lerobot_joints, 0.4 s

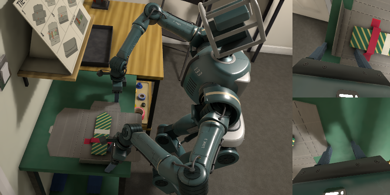R joints 109 11 -126 91 -71 62 57, 462 -49 14, 1 -4 -100, 20 -98 4, 60. L joints 105 75 -122 126 -119 63 64, 423 327 17, 39 5 -92, 10 -100 -2, 87. Torso joints 303. Base. Camera 311 910 989, 0 -71 -71, -99 -10 10
{"right_j1.pos": 108.8, "right_j2.pos": 11.5, "right_j3.pos": -125.8, "right_j4.pos": 90.8, "right_j5.pos": -70.6, "right_j6.pos": 61.8, "right_j7.pos": 57.0, "right_grip.pos": 55, "left_j1.pos": 105.2, "left_j2.pos": 75.3, "left_j3.pos": -121.9, "left_j4.pos": 125.7, "left_j5.pos": -118.9, "left_j6.pos": 63.0, "left_j7.pos": 63.8, "left_grip.pos": 79, "t1.pos": 303.0, "forward.pos": 0.0, "left.pos": 0.0, "turn_left.pos": 0.0}

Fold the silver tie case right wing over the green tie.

{"right_j1.pos": 112.6, "right_j2.pos": 13.8, "right_j3.pos": -127.8, "right_j4.pos": 104.7, "right_j5.pos": -92.1, "right_j6.pos": 52.9, "right_j7.pos": 77.6, "right_grip.pos": 55, "left_j1.pos": 103.9, "left_j2.pos": 73.1, "left_j3.pos": -122.9, "left_j4.pos": 124.5, "left_j5.pos": -120.3, "left_j6.pos": 63.5, "left_j7.pos": 65.3, "left_grip.pos": 80, "t1.pos": 300.6, "forward.pos": 0.0, "left.pos": -0.1, "turn_left.pos": 0.0}
